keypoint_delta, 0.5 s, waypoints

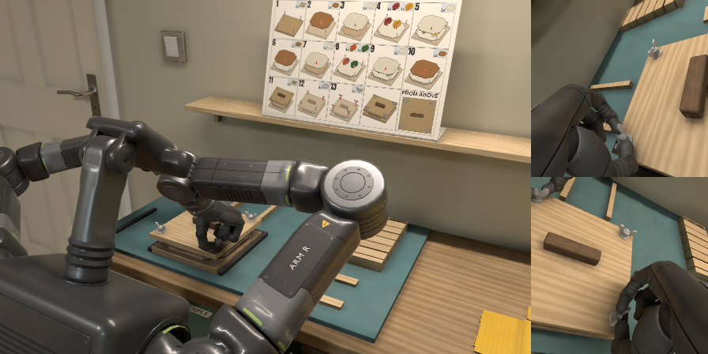R -108 515 855, -13 99 5, 72 6 70, 2, tips 12 34 107, 20 56 108, 6 45 63, -10 43 56, -22 42 51. L -160 513 1055, 17 98 5, -97 18 -19, 4, tips 22 -33 110, 18 -61 112, 6 -44 66, -10 -43 58, -22 -41 53. Base. Camera 578, 0 39 92, 100 1 0

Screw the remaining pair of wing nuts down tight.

R504481499497500483506499519t502488500i498515500m500499506r501498503l500499503 L497483496460508474539493523t490535507i497475506m500501508r500502507l500501505 B500500500
